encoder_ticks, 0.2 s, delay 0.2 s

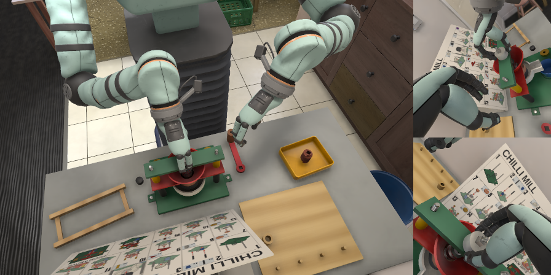R joints 35 16 -32 112 50 -124 88, 469 -79 197, 0 -1 -100, 100 1 0, 29, tips 13 15 104, 18 58 105, 3 55 105. L joints 49 37 -35 107 89 -92 26, 471 70 250, 0 0 -100, -51 86 0, 34, tips 13 -16 105, 18 -63 105, 3 -62 105. Torso joints 313. Base. Camera 754 -83 734, -51 11 -85, 25 97 -3
2445,2234,1682,3323,2620,632,3044,29,13,15,104,18,58,105,3,55,105,2600,2468,1652,3262,3063,999,2346,34,13,-16,105,18,-63,105,3,-62,105,313,0,0,2048

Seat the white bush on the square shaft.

2443,2236,1678,3320,2615,641,3042,11,14,32,101,18,46,103,3,51,103,2600,2468,1652,3261,3063,999,2346,34,13,-16,105,18,-63,105,3,-62,105,313,0,0,2048
